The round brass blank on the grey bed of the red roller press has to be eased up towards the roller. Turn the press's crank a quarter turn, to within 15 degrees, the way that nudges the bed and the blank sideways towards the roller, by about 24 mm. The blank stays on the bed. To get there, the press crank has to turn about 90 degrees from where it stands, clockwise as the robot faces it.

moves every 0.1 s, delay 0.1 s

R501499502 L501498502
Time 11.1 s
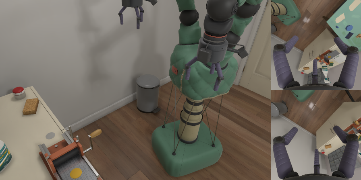C537 R498585495500600500536500407102e545523570 L560599396500600500536500407102e617521460

L496502502499500502500
L489507503497501505500
L478516504495502509500
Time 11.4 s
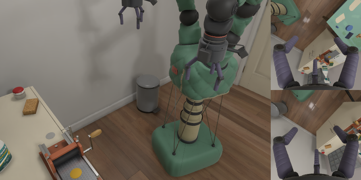C537 R498585495500600500536500407102e545523570 L560599396500600500536500407102e617521460

L469523506492502513500
L461530508490502517500
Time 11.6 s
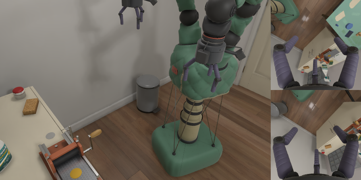C537 R498585495500600500536500407102e545523570 L557601396496600498536499407102e617521461

L456534509489501521500
L452536509488501523500
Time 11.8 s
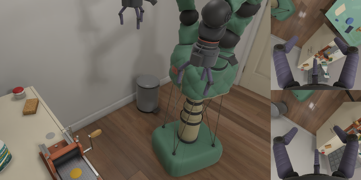C537 R498585495500600500536500407102e545523570 L551606397488599494535498406102e617521461

L451537510488500524500
L451538510488499524500
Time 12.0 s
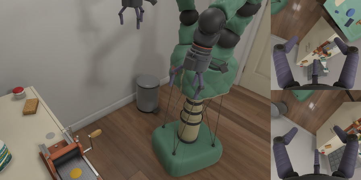C537 R498585495500600500536500407102e545523570 L544612398477597488534497406102e617521462

L451538511489497525500
L451537511489496525500
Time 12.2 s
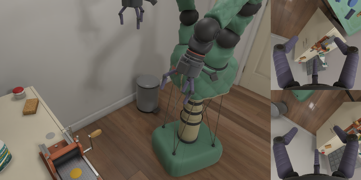C537 R498585495500600500536500407102e545523569 L536618399465592482535495406102e616522461

L451537511489496525500
L451538510489495524500
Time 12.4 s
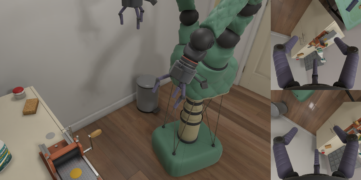C537 R498585495500600500536500407102e545523569 L528625401454586477537495407102e614524460

L452538510489495524500e462525471
L452538510489494524500
